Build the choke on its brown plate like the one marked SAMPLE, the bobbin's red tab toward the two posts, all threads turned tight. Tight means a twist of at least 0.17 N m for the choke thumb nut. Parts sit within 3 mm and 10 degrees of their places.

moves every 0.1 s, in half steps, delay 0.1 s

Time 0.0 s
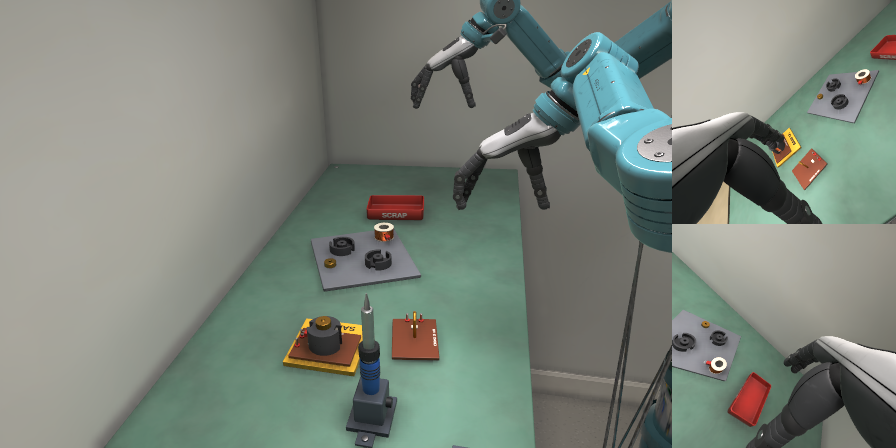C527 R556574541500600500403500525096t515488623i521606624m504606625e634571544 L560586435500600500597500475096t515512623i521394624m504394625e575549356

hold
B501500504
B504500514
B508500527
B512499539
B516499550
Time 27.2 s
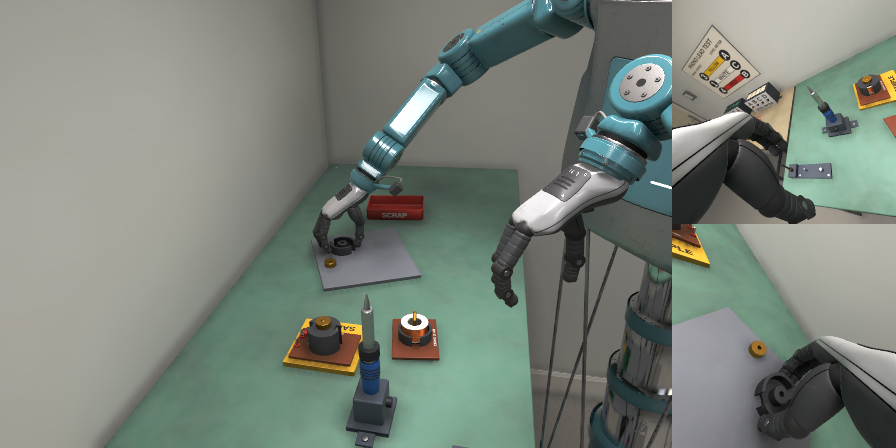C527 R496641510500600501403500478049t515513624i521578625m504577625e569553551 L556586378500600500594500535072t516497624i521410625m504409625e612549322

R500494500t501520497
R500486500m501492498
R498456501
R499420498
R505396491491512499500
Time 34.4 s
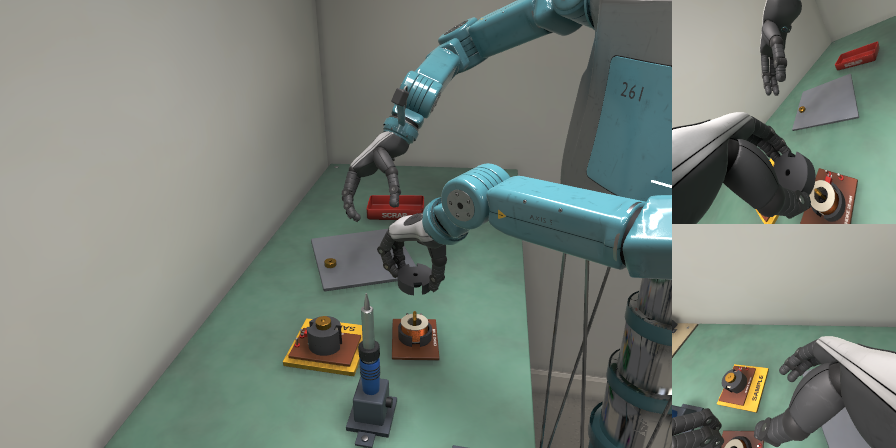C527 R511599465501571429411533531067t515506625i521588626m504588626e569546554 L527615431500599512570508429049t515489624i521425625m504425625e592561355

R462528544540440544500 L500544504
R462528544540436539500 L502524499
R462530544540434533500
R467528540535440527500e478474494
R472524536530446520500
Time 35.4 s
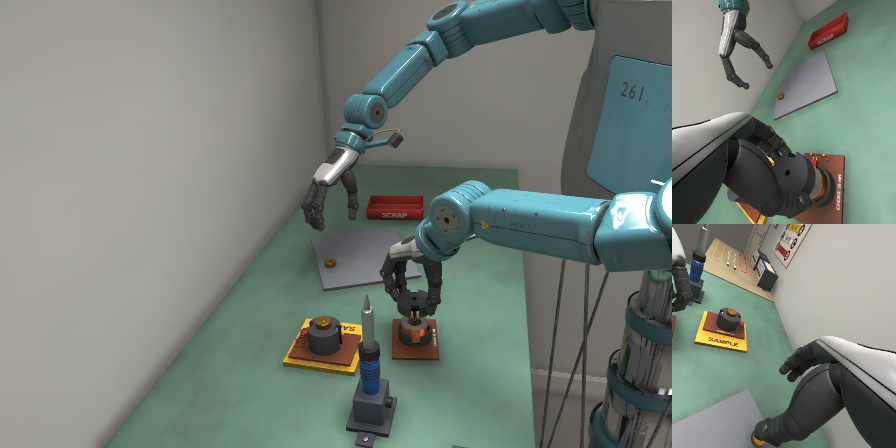C527 R494615488501599487425492435067t515506625i521588626m504588626e562538551 L527626432500600500563500422049t515489624i521425625m504425625e590562362

R478572524519466503500
R487568516512480502500
R496546506
R501522502
R501506502
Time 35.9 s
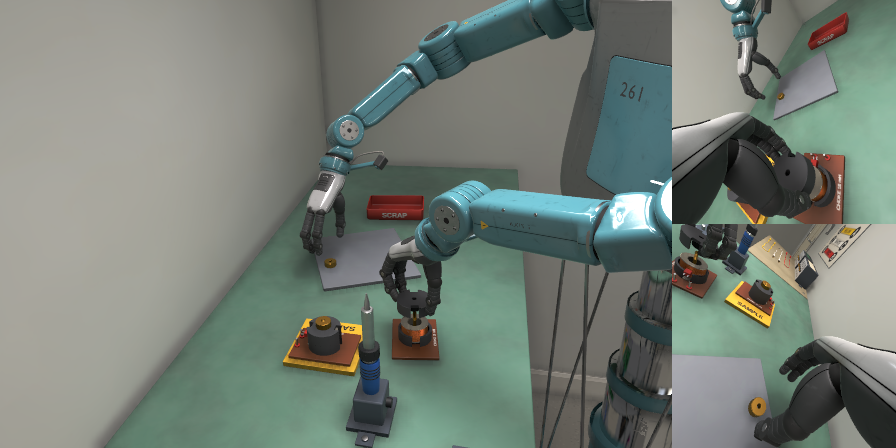C527 R490630494500600500443500418067t515506625i521588626m504588626e557548543 L526626432500600500563500422049t515489624i521425625m504425625e590562362

hold
hold
R500510500t500502500i500498500m500497500 L499506503
R501522502t500508500i500492500m500491500 L499512503
R503538501t500511500i500489500m500488500 L501522502499502498500
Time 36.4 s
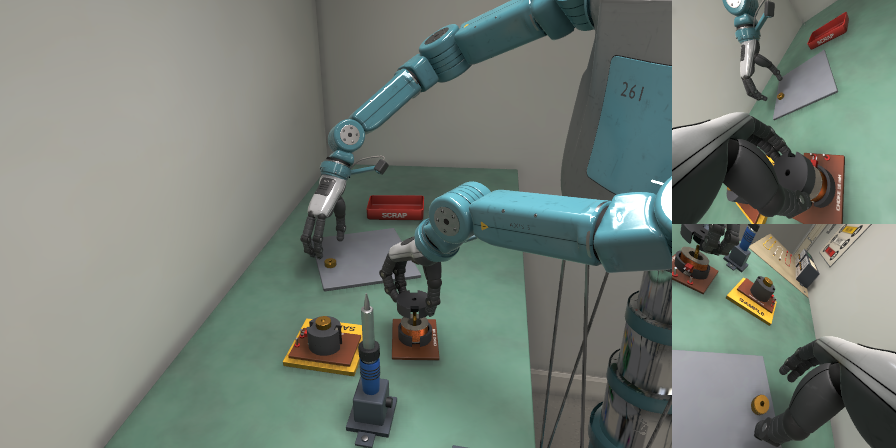C527 R490632494500600500443500418064t515507625i521586626m504586626e557549543 L526627432500600500563500422049t515489624i521425625m504425625e590562362

R500548500502498499500t500511500i500489500m500487500 L500530500
R500540500t500509500i500495500m500494500 L500534500
R500524500500500500500t500503500i500495500m500496500 L500534500
Rt500503500 L500526500
R500502500m500497499 L500516500
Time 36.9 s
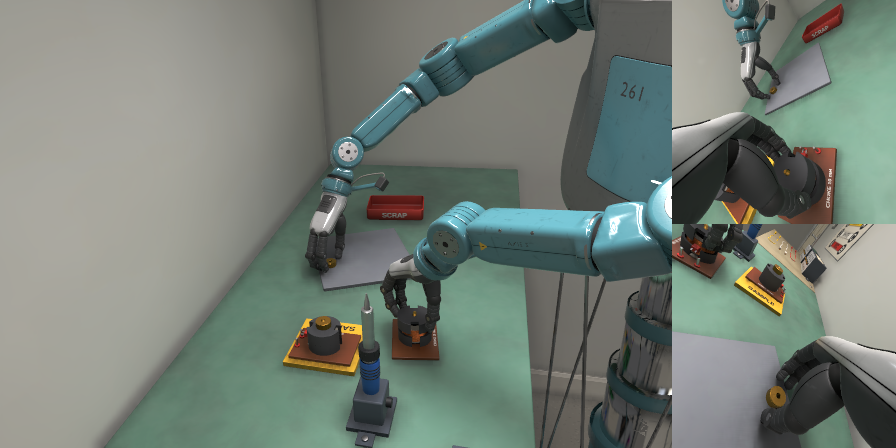C527 R490641494500600500444500417039t515520625i521574626m504573626e557555538 L527635432501600500562499422049t515489624i521425625m504425625e591565366

Rt500507499i500494499m500496499
Rt500501500i500499500m500500499 L500502500
Rm500501500
Rt500498500
Rt500502500i500497500m500498500 Lt500484499i500510499m501506499
Rt500505500i500495500m500496500 Lt500495500i500503500m500502500
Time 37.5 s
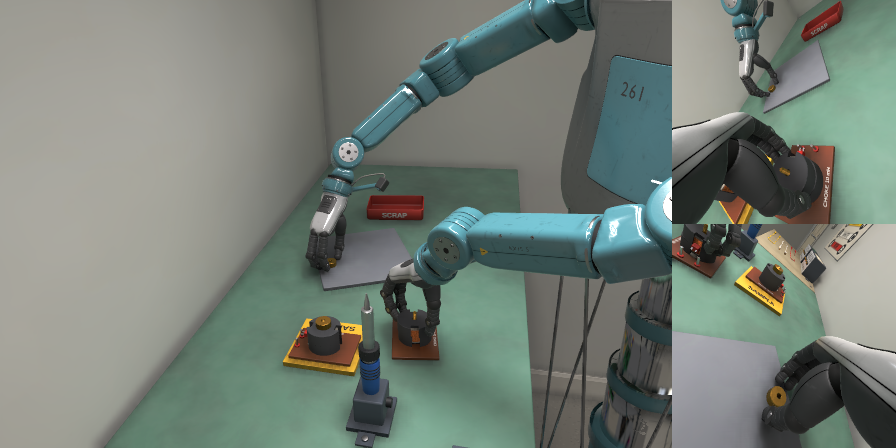C527 R490641494500600500444500417034t515522624i521570625m504572625e557555538 L526636432500600500562500422049t515489624i521425625m504425625e591566367

Rt500505500i500495500m500495500 Lt500501500i500499500m500499500
Rt500505500i500495500m500496500 Lt500501500i500499500m500499500
Rt500505500i500495500m500495500 Lt500501500i500498500m500498500
Ri500494500m500496500 Lt500502500i500498500m500498500
Rt500499500i500494500m500496500 Lt500505500i500493500m500492500
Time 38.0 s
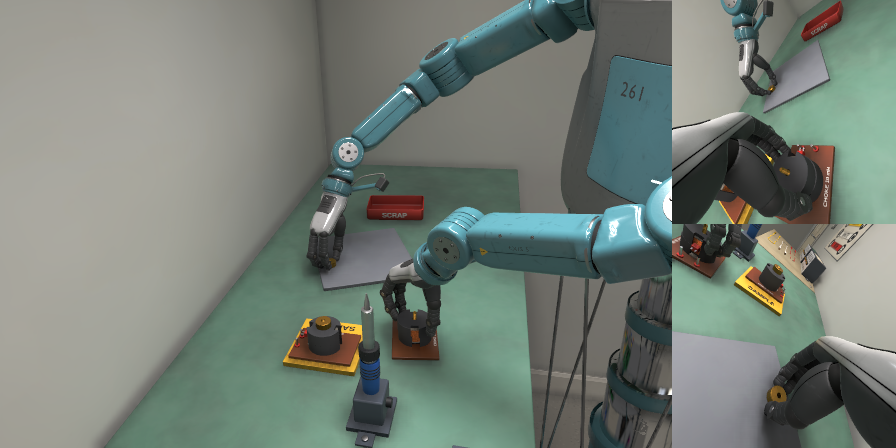C527 R490641494500600500444500417020t515529625i521564626m504565625e557555538 L526636432500600500563500422054t515491624i521423626m504423626e591566367

Ri500500499m500495500 Lt500506500i500490500m500489500
Rm500495500 Lt500503500m500491500
Rt500501500m500495500 Lt500499500
Rt500509498i499494499m500499499 Lm500499500
Rt501514496i499490498m501498498
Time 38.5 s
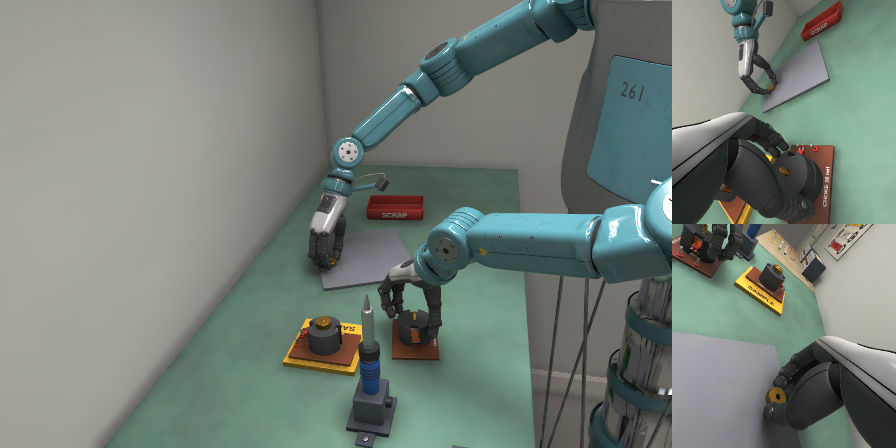C527 R490641494500600500444500417020t515526625i521563625m504560626e557555538 L526636432500600500562500422068t515495624i521413626m504412626e591566367

Rt500511498i500493499m501499499
R500494500t501511497i500493498m500497498 L500494500
R500480500t501512497i499492497m500496498 L500484500
R499446498t501513496i499491497 L501456497
R503416492500496500500 L507430491e490472456
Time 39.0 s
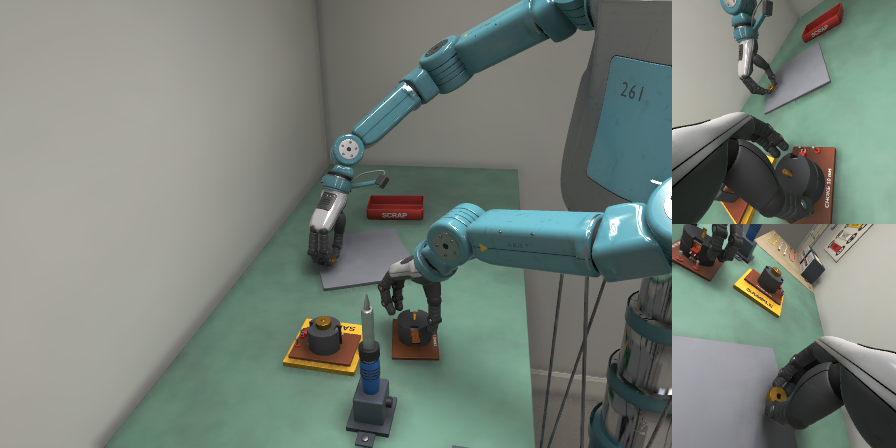C527 R490638494500600500444500417017t515529624i521561625m504561625e557554539 L527634432501600500562499422067t515494624i521413626m504412626e591565367

R517410473500474500500t501514496i500490497e496450526 L527426465497500499500
R530422448499452498500t502513497i499491498 L547440437497502497500
R542452428499432498500t502514496i499490497m500495498 L560464416496502495500
R548480417499420498500t502516495i499489496 L570490408496502495500
R549494415500416500500t502518495i499487495m501494498 L572502407496502495500
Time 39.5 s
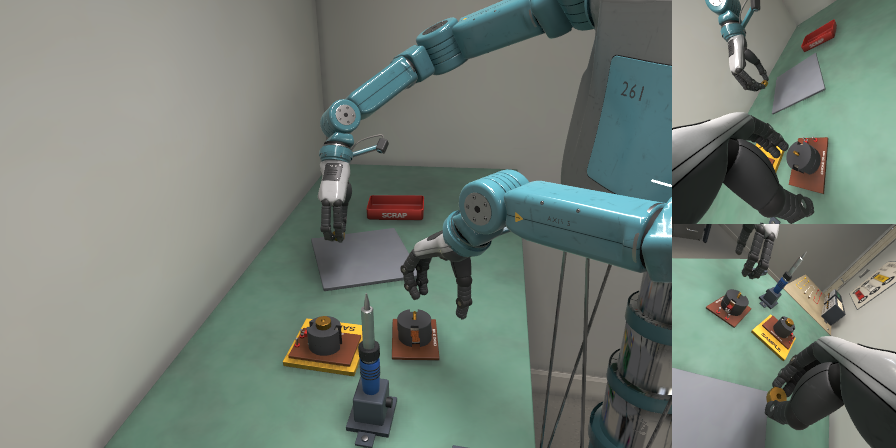C527 R498620482500600501480501402016t515529624i521560626m504561625e555545543 L537619418502600497562497421067t515494624i521413626m504412626e594559348

R549498415500416500500 L570508408496504495500
R551500416500416500500e458516425 L562530420496504495500
R551500416499416498500t502516495i499489496m500495498e458512416 L548552439496502495500
R549500415499416498500t502515496i499490497m500496498e463512405 L527554465
R549500415500416500500t502516495i499489496m500495498e467510395 L507540486
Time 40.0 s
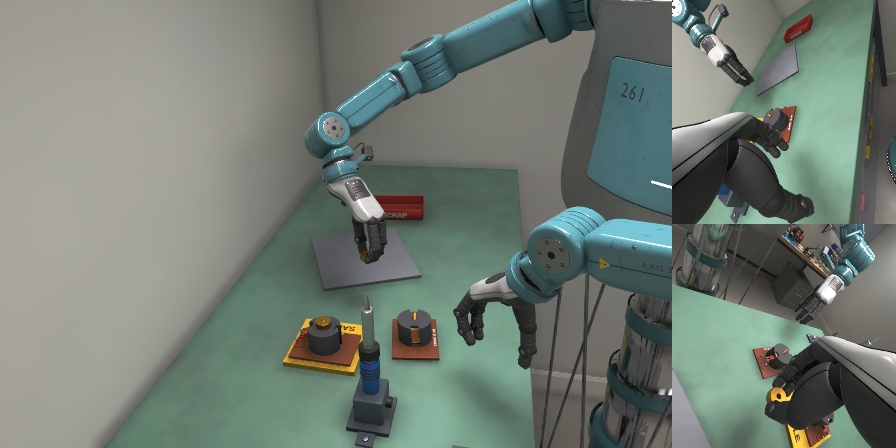C527 R511620459500600500555500417016t515529624i521560625m504561625e545550524 L553626397505600494560492420067t515494624i521413626m504412626e610558330

R549500415500416500500t502518495i499488496e474506387 L501522497
R551502416500418500500e484504383
R550510418500430500500e493506386
R545520425500444500500i499487495e504508396
R529528451500468500500e510510426
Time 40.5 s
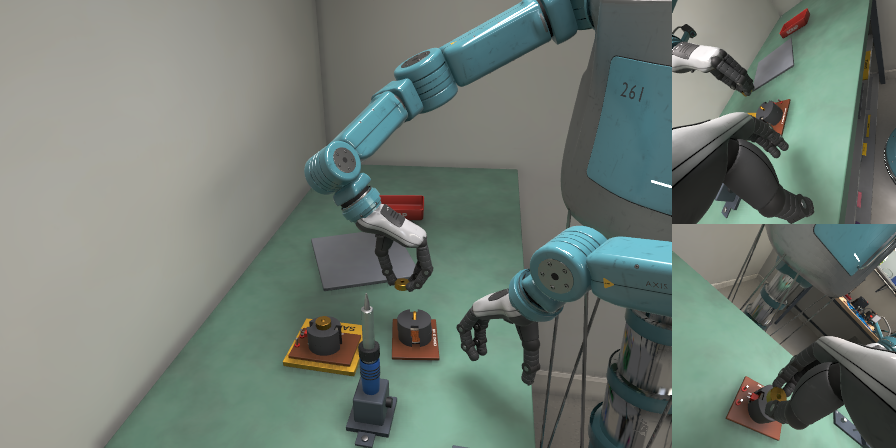C527 R524621436500600500597500474016t515529624i521560626m504561625e540552495 L553630397505600493560492420067t515494624i521413626m504412626e611560330

R514530477500488500500t502515496i500489496
R504522494t502517495i500488496
Rt502512497i500491497m500497499
Ri499491497
hold
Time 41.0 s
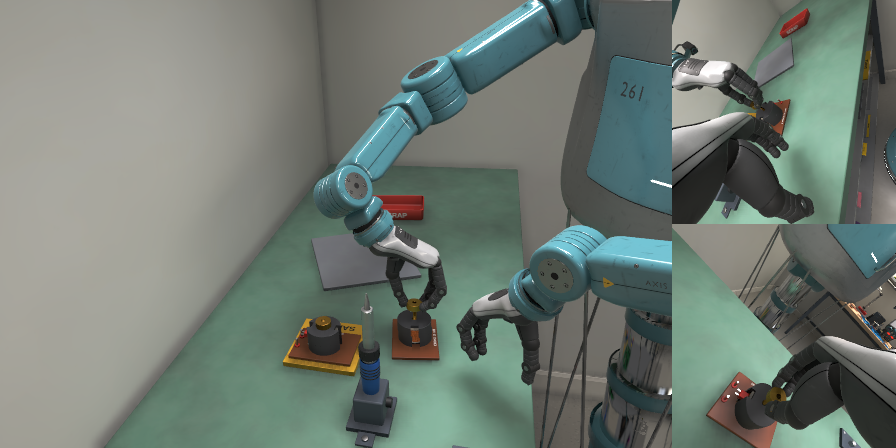C527 R527626431500600500599500484016t515529624i522560625m504561625e542554484 L553630397505600493560492420067t515494624i521413626m504412626e611560330

hold
Lt516490501i500491499m500496500
Lt542469495i502477495m500484500
Lt554445479i504459483m500456493
Lt538429461i505457476m501448484
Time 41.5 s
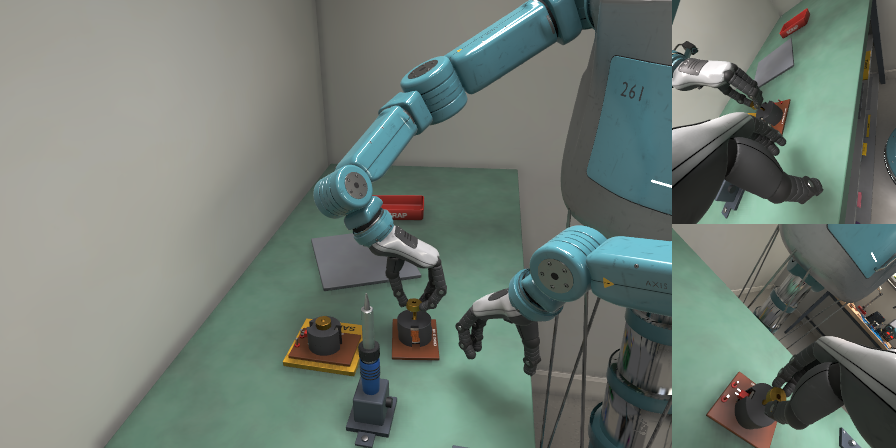C527 R527626431500600500599500483016t515529624i522560625m504561625e542554484 L553630397505600493560492420063t544477624i522397623m504402626e611560330

Lt497427454i503472482m501460482
Lt488454468m501480487
Lt484478485i501493493m500490491
Lt491494497m500493493
L501502502
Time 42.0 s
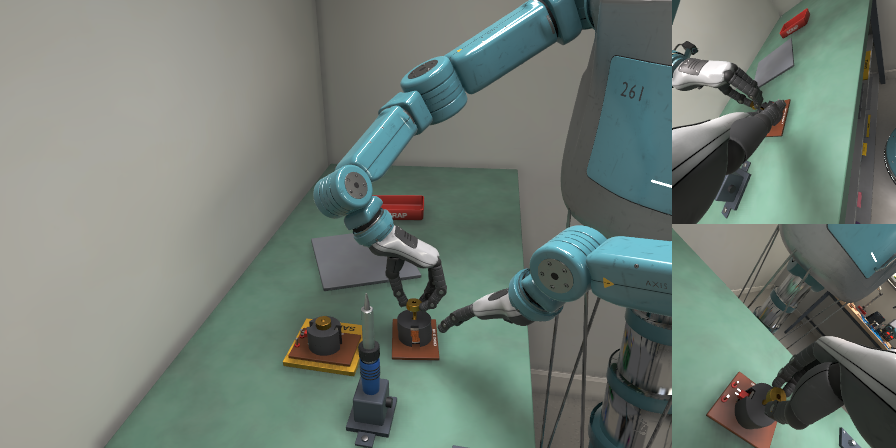C527 R527626431500600500599500483016t515529624i522560625m504561625e542554484 L553630397505600493560492420029t560398575i526359600m505350606e611560330

R501502502 L498508505i500499498
R501506502 L491518510m500499499
R501512502 L484536520
R502514499 L483550527
R502516499 L487556521
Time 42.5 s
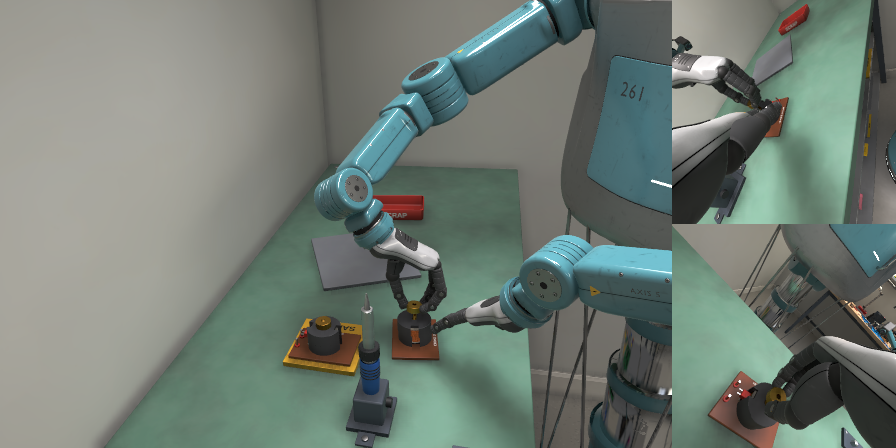C527 R527628432500600500599500483016t515529624i522560625m504561625e542555484 L551636400505600493560491420030t556396574i527357597m505347602e610562333

R500516500501500502500 L493554509e489518526
R500512500 L499548503
R500508500500508500500 L501538497
R500506500500548500500 L505530496
R502506499500592500500t503513497 L506528493
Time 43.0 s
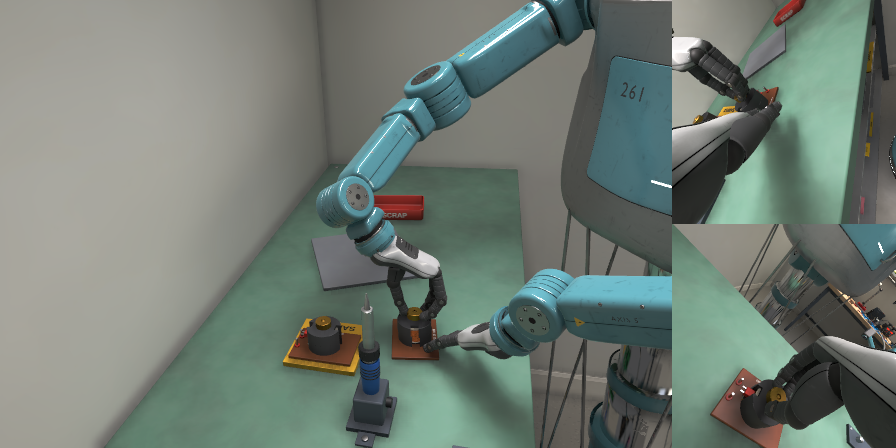C527 R527631432500600500597500477017t515529625i522560625m504561625e543556483 L550647402504600494560493420031t556396574i527357597m505344599e608567340

R500504500500614500500t503515496i499489496m501496498e509516624 L505522496
R499504498497616499500t503517495i499489496 Lm499504506
R499504498497606499500t503519494i499487495 Lm499507509
R498504501497594499500
R500504500500586500500m500495498 Lm499510512
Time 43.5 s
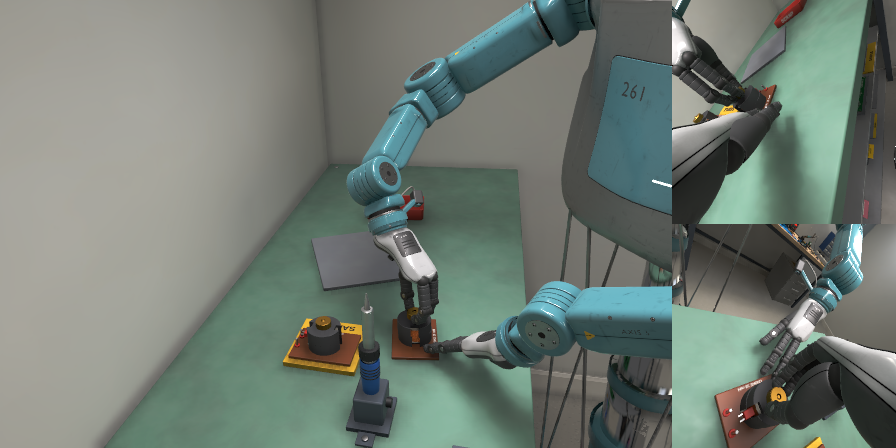C527 R527631431499600501536501407016t515529624i522559625m504561625e546560510 L550649401502600497560496420033t556396574i527357597m505341594e610568339

R500504500500582500500
R500504500497580499500 Lm499510511
R500504500497582499500t505518495
R499504498500588500500 Lm498512514
R497504499500596500500 Lm498513514
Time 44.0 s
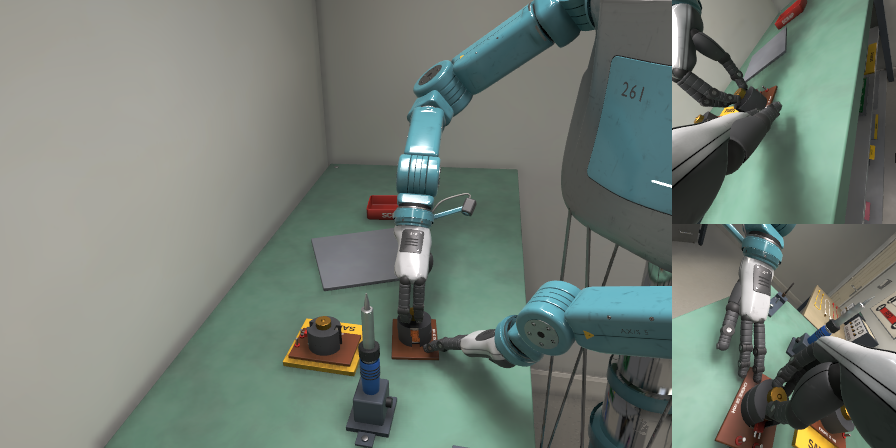C527 R527631431500600500462501407016t514529624i522559625m504561625e552563521 L550649401501600497560497420032t556396574i527357597m505342596e609568339

R497504499500606500500 Lm498513515
R498504501501616502500 Lm499513515
R496504502501620502500 Lm499514515
R496504502501620502500
R496502502501620502500e542540387
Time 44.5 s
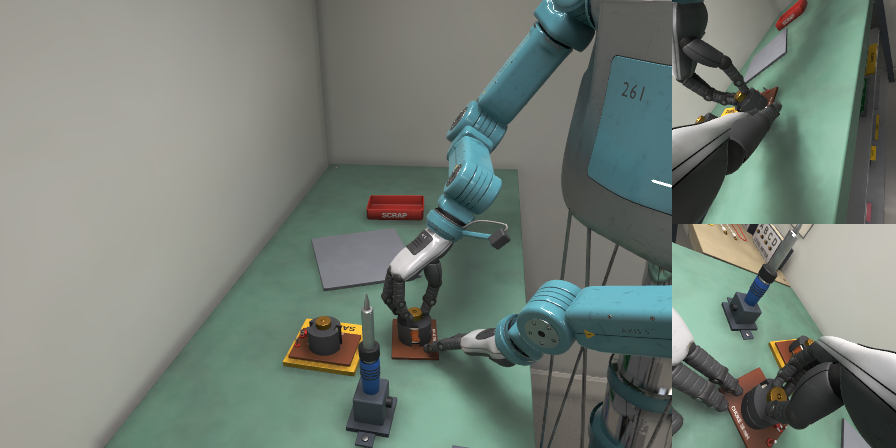C527 R526631431501600500402501482016t515529624i522559625m504561625e567581510 L550649402501600498560498420031t556396574i527357597m504344599e610568339

R499500503501618502500 Lm499514515
R501500502501582502500 Lm499515515
R500500500502534499500
L505516496m499515515
Lm499516515
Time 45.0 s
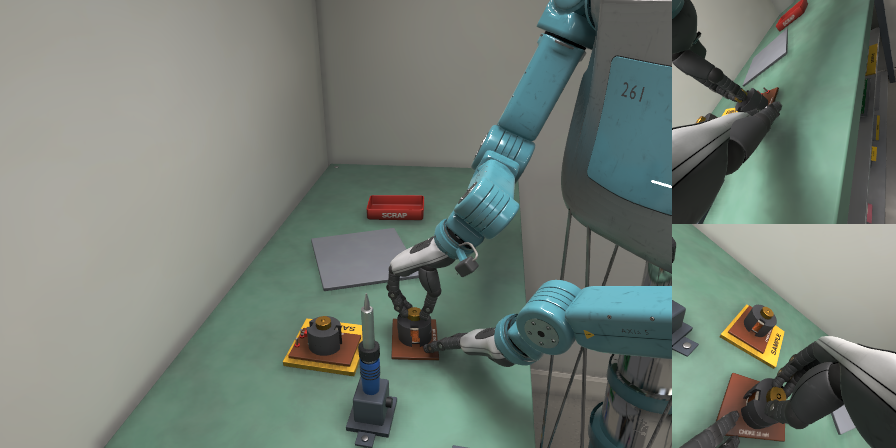C527 R526631431500600500413500549016t515529625i522559625m504561625e574587487 L549649402500600498560498420031t556396574i527357597m504345600e610568339

R500502500t504513496i498490496m500497499 Lm499516516
Rt501505499i499496499m500499500 Lm499516516
R500500500500496500500t500499500i501500500m500501500 Lm499517516
R500500500500462500500i501501500 Lm499517515
R500498500500418500500t500498500i500501500m500502500e474488589 Lm499516515
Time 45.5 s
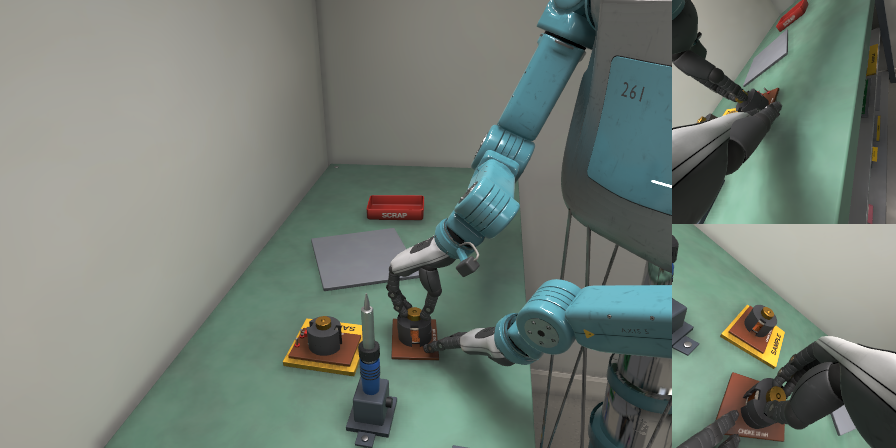C527 R526631431500600500411500545019t516528625i523561626m504562625e574587488 L549648402500600498560498420030t556396574i527357597m504346601e610568339

R503496501500392500500t500498500i500502500m500502500 Lm499517515
R501498502500386500500t499496500i500503500m500504500 Lm499517516
R500500500499384498500i500502499e453448600
R499500498499384498500t500499500
R499500498499388498500
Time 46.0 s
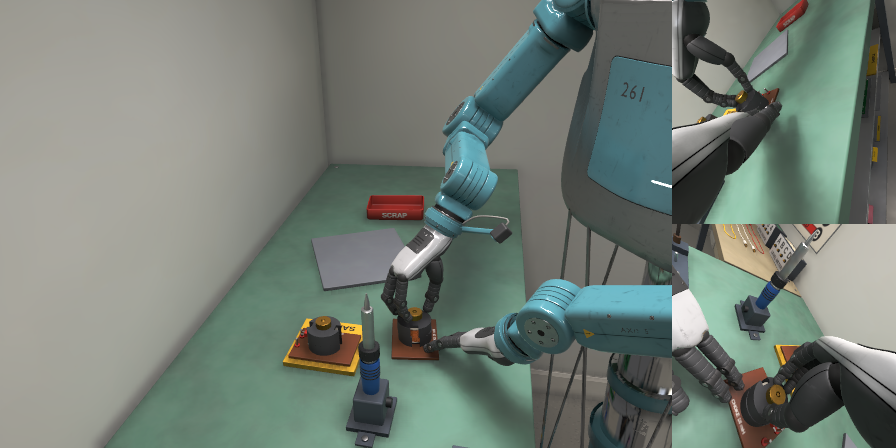C527 R527631431500600501414500450027t515524625i523565625m504566625e565580513 L549648402500600498560498420030t556396574i527357597m504346601e609568339

R498500501499392498500
R496498502497402497500t500501500i499501501 Lm500518516
R494498500497414497500 Lm500518517
R494498500499420498500i500501500
R496498500500420500500
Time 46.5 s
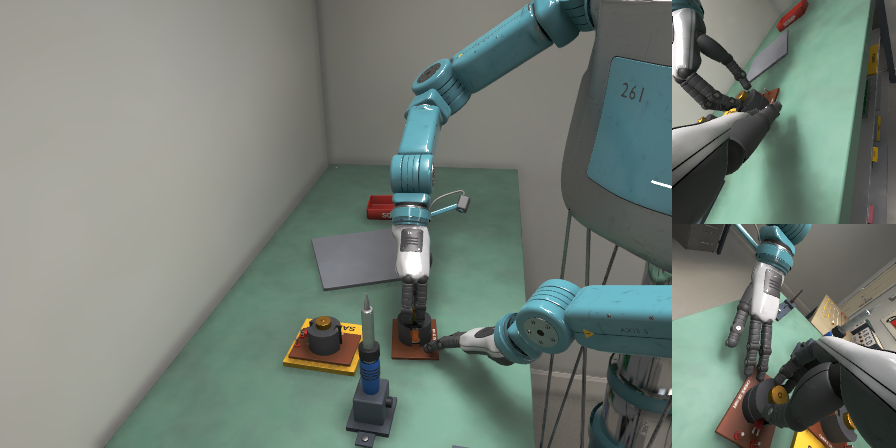C527 R527631432500600501487501401026t516525625i522567626m504567625e551562521 L549648402500600498560498420030t556396574i527357597m504346601e609568339

R497498497500418500500
R497498497499416498500t500501500i499501500m500501500
R497500499499404498500 Lm499518516
R499500498499392498500 Lm499519516
R499500498500386500500
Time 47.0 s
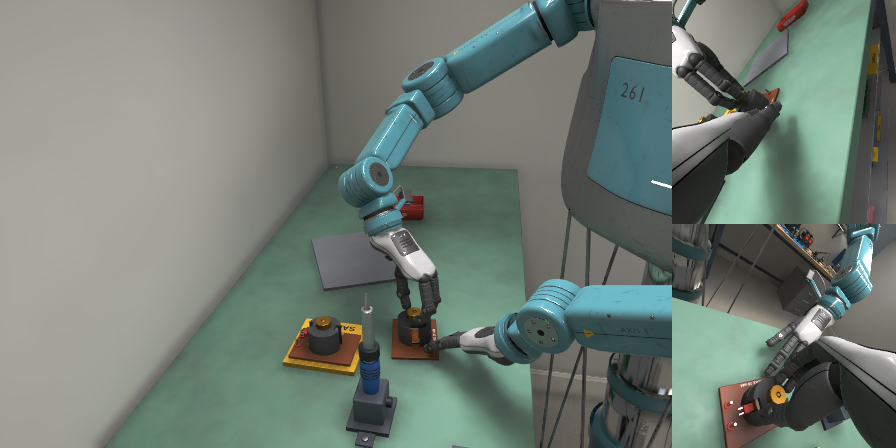C527 R527631432500600500563500422026t516526625i521567625m504567625e544559507 L549648402500600498560499420030t556396574i527357597m505346602e610568339

R499500498500384500500 L508520492488500488500m499518516
R500502500500384500500 Lm499518516
R499502498501390502500
R497508499503426501500
R498516501503470501500
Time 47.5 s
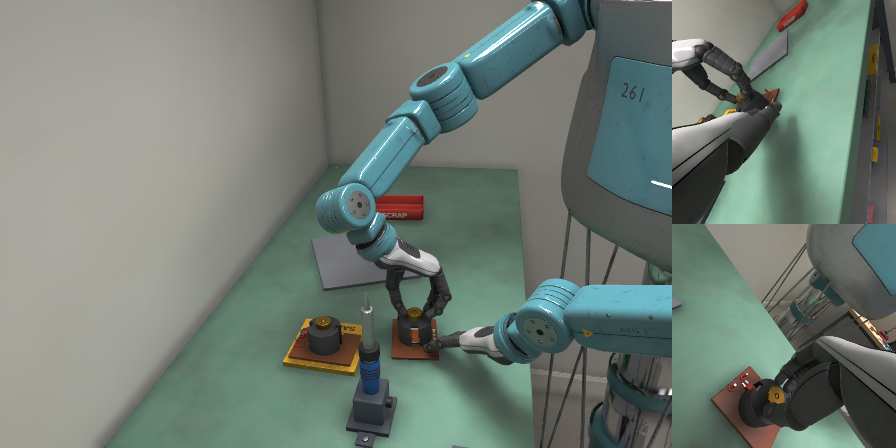C527 R527631431501600499599500512026t516526625i521567625m504567625e544556475 L549648402500600498560498420030t556396574i527357597m504347602e609568339

R497514503
hold
Lm500518517
L507520491
Rt500502500i500498500m500498500
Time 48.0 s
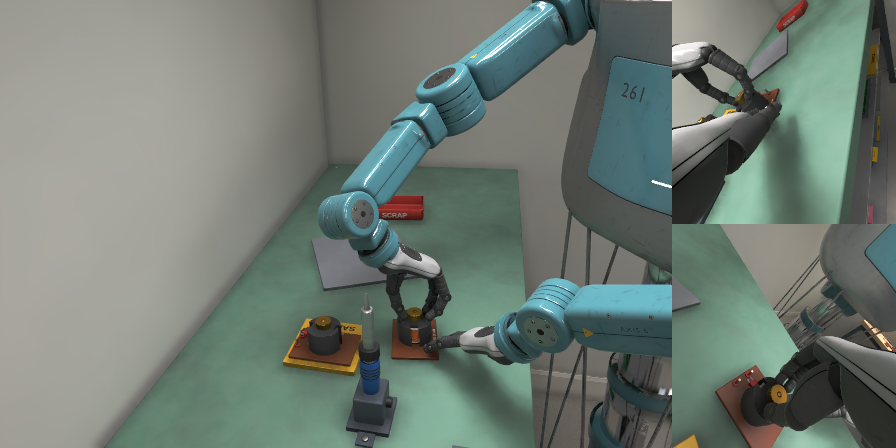C527 R527632431500600499598500518026t515527624i521567625m504567625e546555469 L549648402500600498560498420030t556396574i527357597m504346601e609568339

R498500501t500505500i500495500m500495500
R496492502m500495500e493490505
R496492502t500501500i500495500m500495500 Lm500518516
R498496501i500499500m500495500
Rt500505499i500497499m500499499
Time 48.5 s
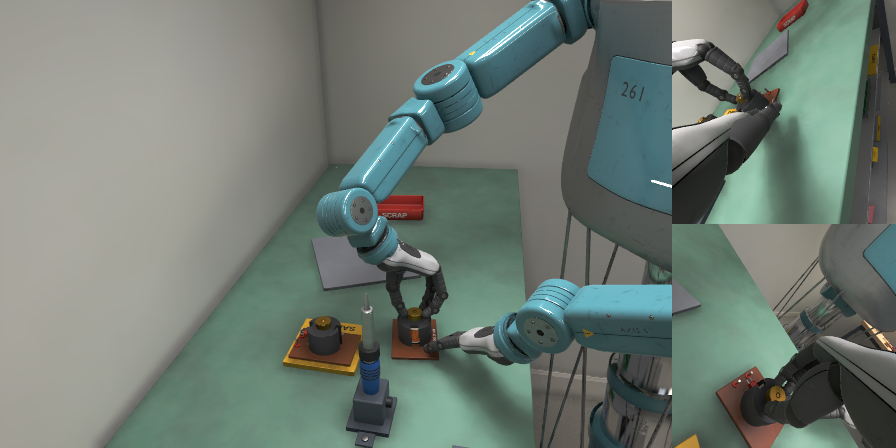C527 R527631432500600500598500518020t515528625i521564626m504562626e545554470 L549648402500600498560498420030t556396574i527357597m505347602e609568339

R498500501500504500500t501513497i499494498m500498499
R498502501500544500500t502516496i499492498m500497498
R500502500500590500500i499492498 Lm499518516
R500500500500614500500t502515495i500491497m501495498e485520630
R499500498500618500500t502517495i500490497
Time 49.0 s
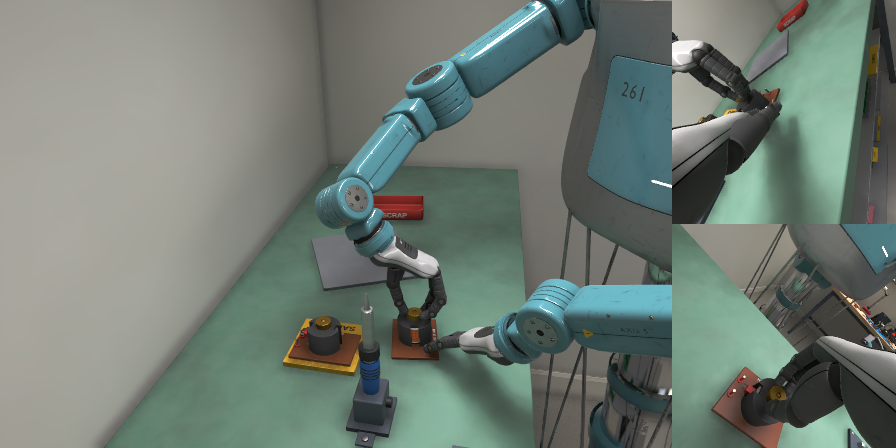C527 R527631432499600500597501475017t515531624i521563625m504562625e543556481 L549648402500600498560498420030t556396574i527357597m505347602e609568339

R499500498499620498500t502518494i499489496m501494497
R497500499497618499500e518506620
R498500501498606501500
R497500499498590501500
R497500499500582500500
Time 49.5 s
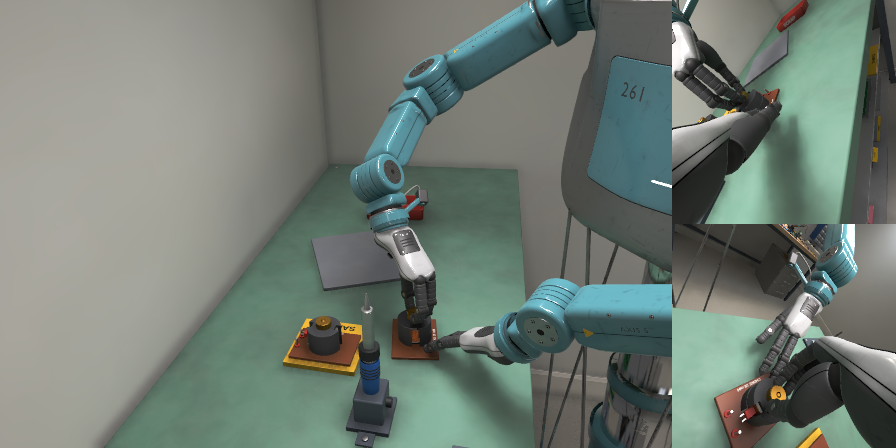C527 R527631432500600501528501404016t515531624i521563625m504562625e545559512 L549648402500600498560498420030t556396574i527357597m504347602e609568339

R497500499500578500500e523512538
R497500499497576499500
R497500499497578499500
R497502499500588500500
R497500499501602502500
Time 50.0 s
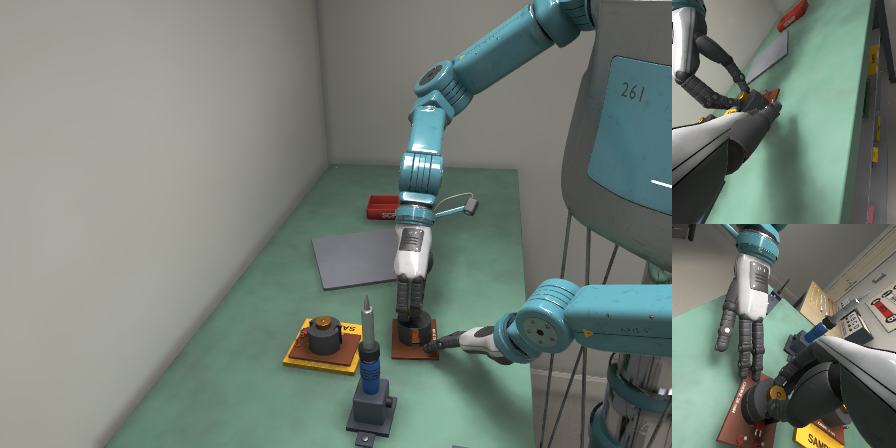C527 R527631431501600500458501409016t515531624i521563625m504562625e552563521 L549648402500600498560498420030t556396574i527357597m504347602e609568339

R496500500501612502500
R496500500501618502500
R494500500501620502500e547562411
R494500500501620502500 Lm500518515
R494500502501620502500
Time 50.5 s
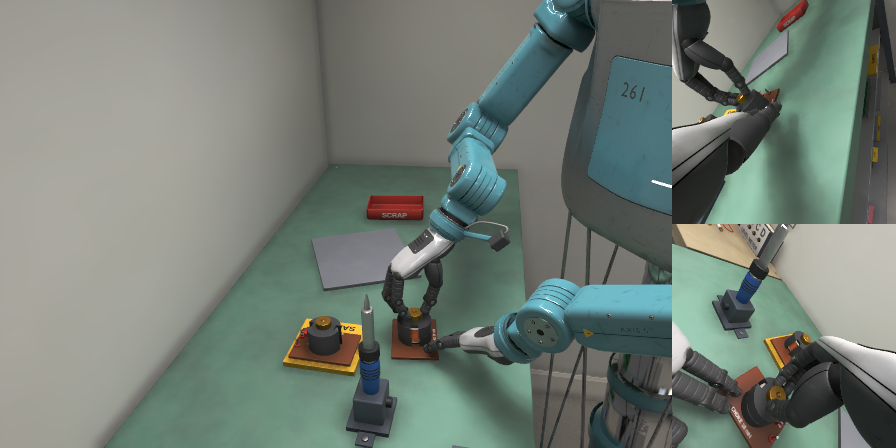C527 R527631431501600500400500491016t515531624i521563625m504562625e567582508 L549648402500600498560498420030t556396574i527357597m504347602e609568339

R496500502503620501500e530518379
R499500503503588501500
R499498503503540501500 Lm500519517
hold
R499500503500500500500 Lm500520517
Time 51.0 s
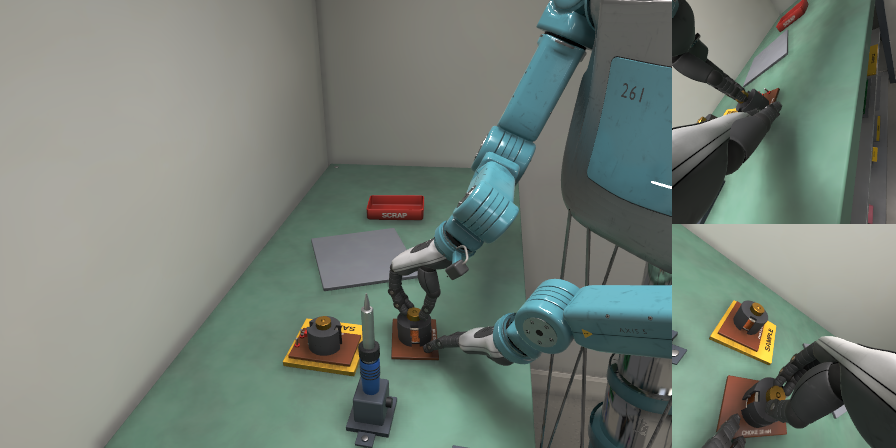C527 R527631431500600500421500561016t515531624i521562625m504562625e573587484 L549648402500600498560498420030t556396574i527357597m505346601e609568339

Rt502517495m500495499
Rt501508498i500495499m500498500 Lm500520518
Rt500499500i500501500m500500499 Lm499520518
R498498501502466499500m500501499
R496498502500420500500t500499500i500502500m500502500 Lm499519517
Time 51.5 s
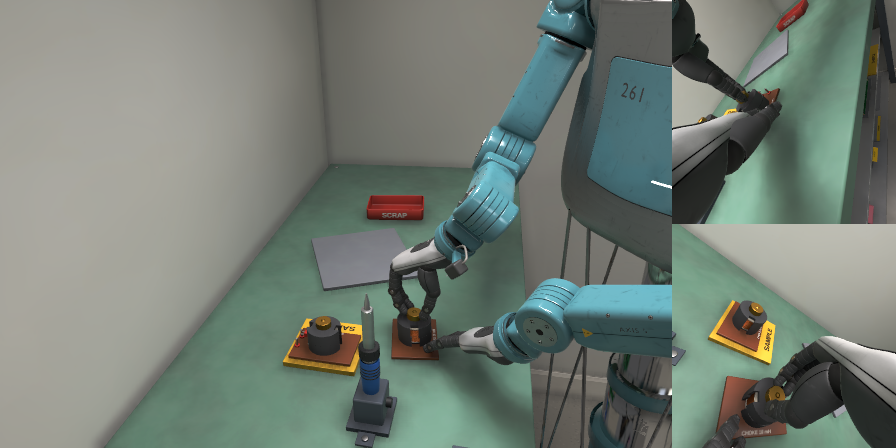C527 R527631431500600500419500559019t516529625i521563625m504562625e574587484 L549648402500600498560498420030t556396574i527357597m505347602e609568339

R498498501500390500500t500499500i500502500m500503500e470484614
R501500502502380499500t499499499i500503500m500503500
R502502499501376497500
R504502498499376498500i500501500e451438601
R502500499499378498500t499500500 Lm500519517
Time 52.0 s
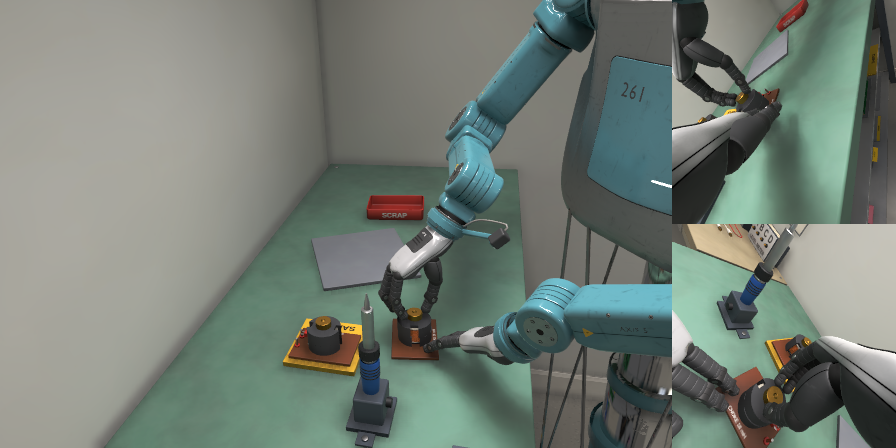C527 R526631431500600501407500464025t516526624i521566625m504565625e566581509 L549648402500600498560498420030t556396574i527357597m504347602e609568339

R503502501498382496500m500501500
R503502501498392496500
R500498500497406497500
R500498500497418499500i500501500m500501500
R498500501497422499500
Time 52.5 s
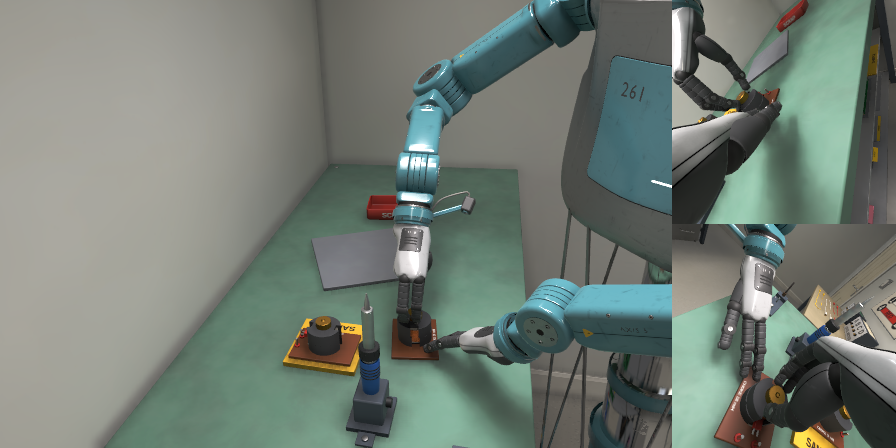C527 R527631431500600501477501403025t515526624i521567625m504566625e552563521 L549648402500600498560498420030t556396574i527357597m504347602e609568339

R498500501499422498500m500501501
R497498499499424498500
R499500498499416498500
R499500498500400500500
R500500500500386500500
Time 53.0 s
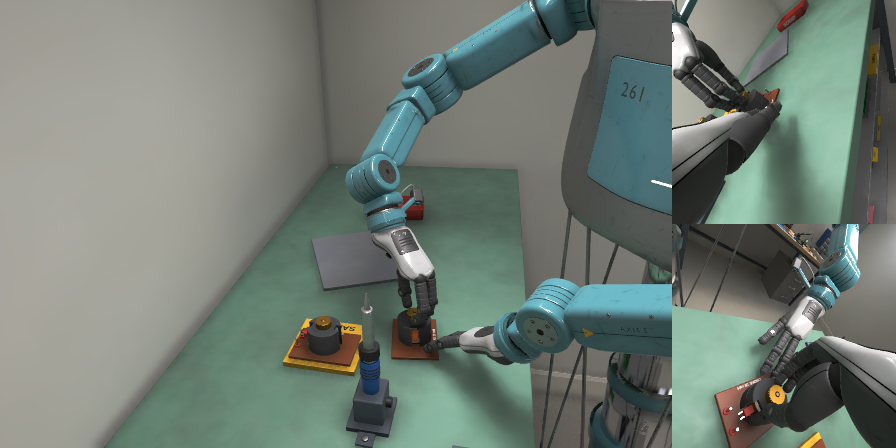C527 R527631432500600501549501413026t515526624i521567625m504568626e545558511 L549648402500600498560498420030t556396574i527357597m504347602e609568339

R499500498500380500500
R499502498500380500500
R498502501500380500500
R496502502503398501500
R496500502503444501500
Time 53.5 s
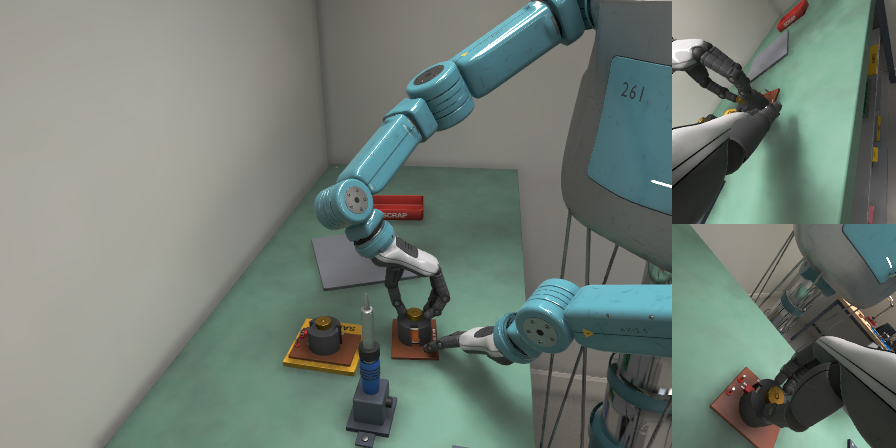C527 R527630431501600499600499502026t515526624i521567625m504568626e543556479 L549648402500600498560498420030t556396574i527357597m504347602e609568339

R498502501503482501500
hold
R498502501
R497502499t500504500i500496500m500495500
R496504500t500505500m500494500
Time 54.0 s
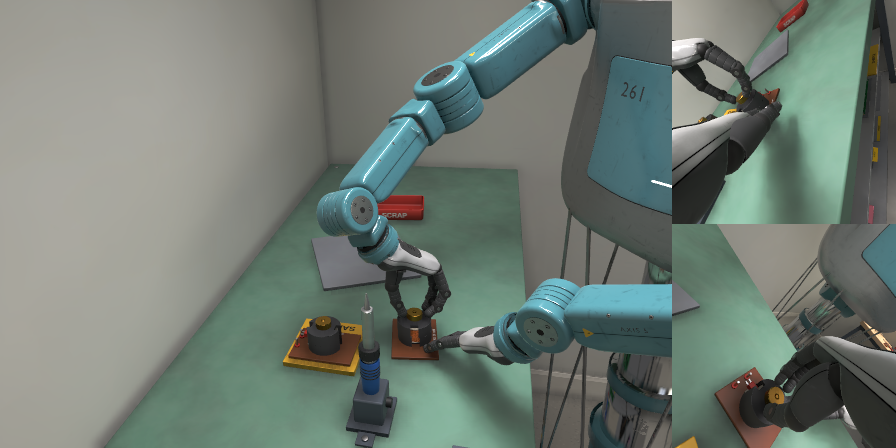C527 R527630432500600500598500518026t515526624i521567625m504567626e545555470 L549648402500600498560498420030t556396574i527357597m504347602e609568339

R497504499500498500500i500495500m500494500
Rt500499500i500495500
R498502501500500500500t500504499i500497499m500498499
Rt501512497i499494498m500496498
R497504499500518500500t501519494i499491496m500494497
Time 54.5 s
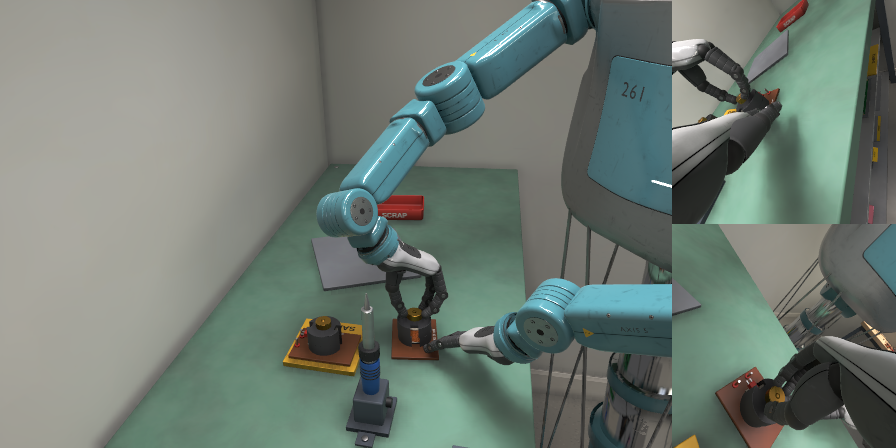C527 R527631432500600500598500519019t515529624i521563625m504562626e546555469 L549648402500600498560498420030t556396574i527357597m504347602e609568339

R497504499500564500500i499490496e481504569
R499502498500602500500t501516495i500490497
R500502500500618500500t502517495i499489497m501493498
R499502498498622501500i499489497
R497502499498622501500e512510632
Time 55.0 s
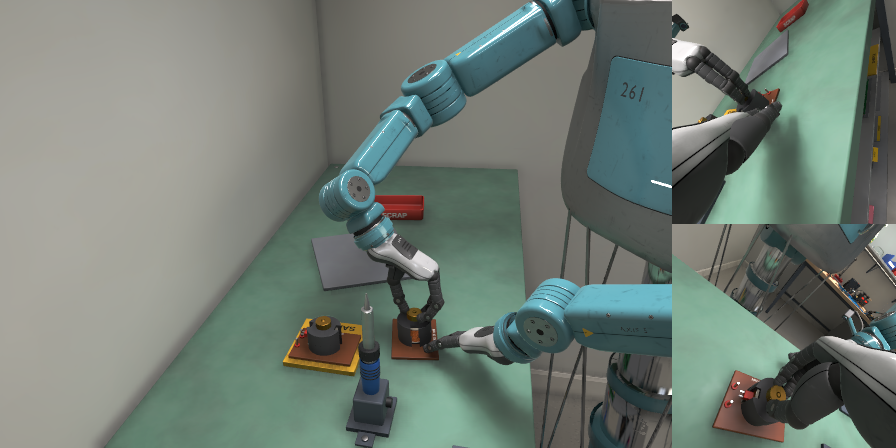C527 R527631432499600501585501447016t515531624i521563625m504562625e542557490 L549648402500600498560498420030t556396574i527357597m504347602e609568339

R497502499497614499500m500493497
R497502499497598499500 Lm500519516
R497504499497584499500
R497504499498578501500
R497502499500576500500
